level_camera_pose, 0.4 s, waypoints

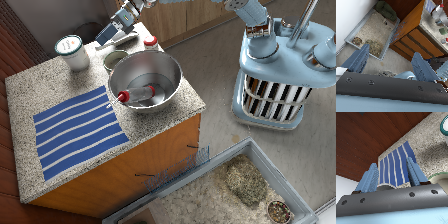R -273 457 574, -77 30 -56, -37 51 78, 61. L 765 445 480, -75 56 -36, -62 -39 68, 94. Camera 1402, -8 85 51, 100 10 0
R432614394423530444463551578061 L691611370425556464438461568094

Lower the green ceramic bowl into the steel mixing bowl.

R433632418429565474474509596061
